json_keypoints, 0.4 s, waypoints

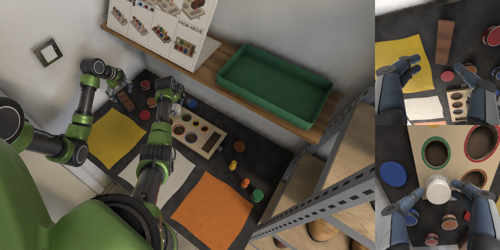R 656 132 49, -3 -1 -100, -100 -5 3, 53, tips 0 -35 145, 12 35 147, -12 35 147. L 522 371 111, 0 0 -100, 96 -28 0, 66, tips 0 42 145, 12 -41 147, -12 -41 147. Base. Camera 131 -308 991, 43 30 -85, 59 -80 1
{"right": {"points": [659.8, 133.6, 169.3, 692.7, 134.0, 48.3, 620.2, 130.7, 50.4], "thumb": [0.0, -35.2, 145.1], "index": [11.5, 34.6, 146.8], "middle": [-11.5, 34.6, 146.8]}, "left": {"points": [521.7, 370.8, 230.7, 563.2, 359.0, 110.8, 480.8, 382.6, 110.6], "thumb": [0.0, 41.9, 145.3], "index": [11.5, -40.9, 146.5], "middle": [-11.5, -40.9, 146.5]}, "base": [0.0, 0.0, 0.000]}

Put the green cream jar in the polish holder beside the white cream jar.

{"right": {"points": [659.9, 133.6, 175.3, 697.0, 134.2, 54.2, 616.0, 130.5, 56.5], "thumb": [0.0, -39.6, 145.8], "index": [11.5, 38.9, 146.8], "middle": [-11.5, 38.6, 146.7]}, "left": {"points": [521.6, 370.6, 230.8, 563.4, 358.9, 110.9, 480.6, 382.6, 110.7], "thumb": [0.0, 42.1, 145.3], "index": [11.5, -41.3, 146.6], "middle": [-11.5, -41.3, 146.6]}, "base": [-0.2, -0.1, 0.000]}
